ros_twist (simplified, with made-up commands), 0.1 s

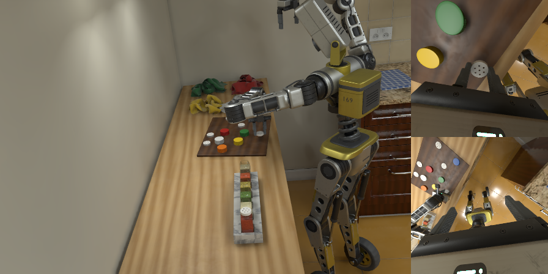R 390 -104 518, 0 0 -100, 0 -100 0, 110. L 344 205 52, 0 0 -100, -59 -81 0, 37. Base. Camera -936 1505 974, 72 -54 -45, -64 -75 -13

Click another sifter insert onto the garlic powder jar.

right_twist: {linear: {x: 0.000, y: 0.000, z: 0.000}, angular: {x: 0.00, y: 0.00, z: 0.00}}
right_gripper: {position: 0.110}
left_twist: {linear: {x: -0.041, y: 0.233, z: 0.056}, angular: {x: 0.00, y: 0.00, z: 0.00}}
left_gripper: {position: 0.027}
cmd_vel: {linear: {x: 0.000, y: 0.000}, angular: {z: 0.00}}
